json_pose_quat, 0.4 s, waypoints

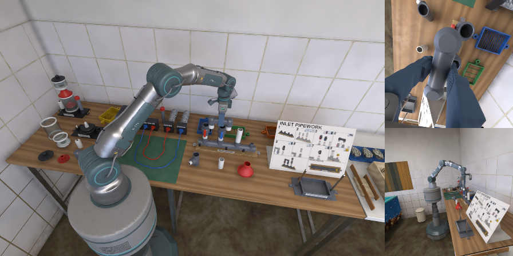R 345 -600 260, -1 0 -100, 93 -36 -1, 33. Base. Camera -513 -248 1031, 72 -15 -68, -20 -98 1
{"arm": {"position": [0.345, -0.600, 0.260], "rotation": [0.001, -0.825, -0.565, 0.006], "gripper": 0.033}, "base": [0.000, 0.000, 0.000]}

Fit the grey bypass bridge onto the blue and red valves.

{"arm": {"position": [0.397, -0.579, 0.257], "rotation": [0.002, -0.824, -0.566, 0.004], "gripper": 0.001}}
